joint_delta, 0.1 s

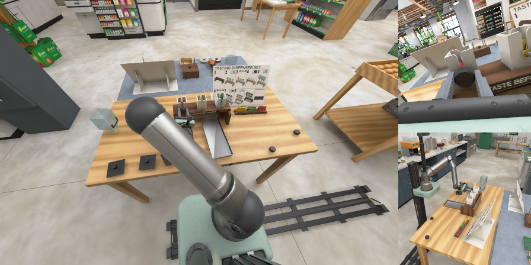R joints -49 53 -30 127 29 -75 33, 615 140 165, 100 -1 0, -1 -97 -25, 37. Torso joints 587. Base. Camera 6 138 740, 59 -10 -80, -16 -99 0

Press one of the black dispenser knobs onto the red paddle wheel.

R503501500496498502500515
